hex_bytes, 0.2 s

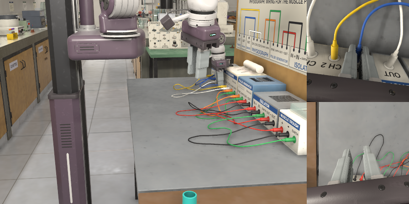R 110 170 876, -3 98 19, -49 -18 85, 24. L 327 390 1686, 11 99 1, -9 0 100, 11. Base. Camera 1217, 0 28 96, 100 1 0

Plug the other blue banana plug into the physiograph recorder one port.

800800800800800800BEE7FF8008007FB8117FCFFF800800800
